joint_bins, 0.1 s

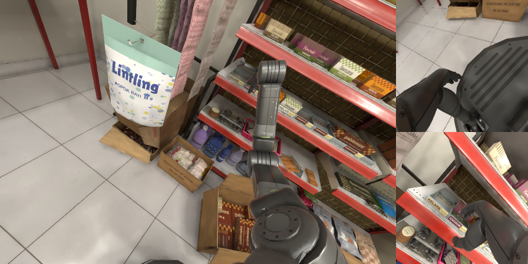R joints 47 58 33 98 2 -91 25, 466 -746 811, 9 -47 -88, 36 -81 47, 51, tips 15 14 124, 24 80 125, 6 80 126, -10 40 66, -21 39 59. L joints -26 14 -14 121 10 -47 2, 170 131 304, -35 -13 -93, -91 28 31, 96, tips 15 12 123, 21 -106 124, 4 -106 125, -13 -107 122, -28 -104 102. Torso joints 27. Base. Head -48 29. Camera 286 -70 1049, 30 -65 -70, -66 -67 34

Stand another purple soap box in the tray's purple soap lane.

118 117 137 142 137 124 120 136 128 128 128 128 128 128 128 128 128 128 128 128 128 128 128 128 128 128 128 128 128 128 255 128 128 128 128 128 128 128 128 128 128 128 128 128 128 128 128 128 128 128 128 128
